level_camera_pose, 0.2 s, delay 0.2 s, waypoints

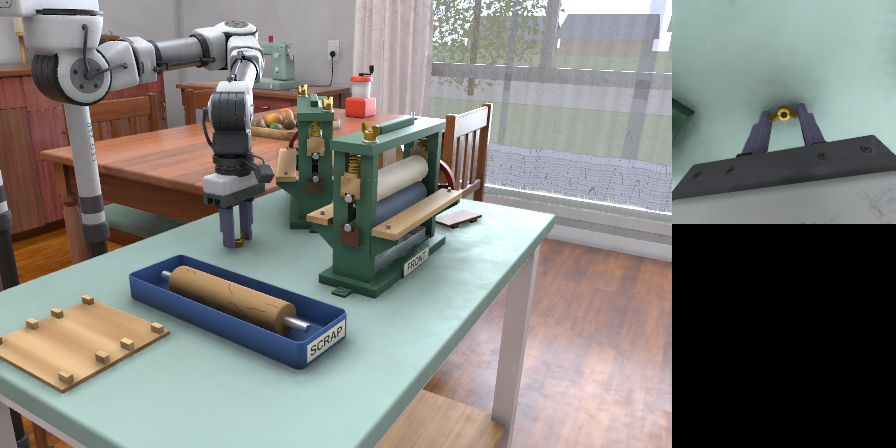R -172 360 952, 1 100 1, -51 1 -86, 37. Base. Camera 1229, 0 33 94, 100 -1 0
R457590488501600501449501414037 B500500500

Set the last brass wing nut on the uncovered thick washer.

R457586488501600501449501414000 B499500500
